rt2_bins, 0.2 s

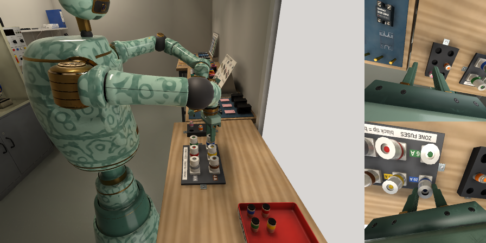R 472 -15 77, 1 0 -100, -14 99 0, 34. L 504 229 132, 0 0 -100, -21 -98 0, 38. Base. Camera 234 -763 563, 13 88 -46, 98 -18 -6

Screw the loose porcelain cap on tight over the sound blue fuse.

0 128 128 128 128 129 50 199 128 128 128 128 128 128 166 128 128 128
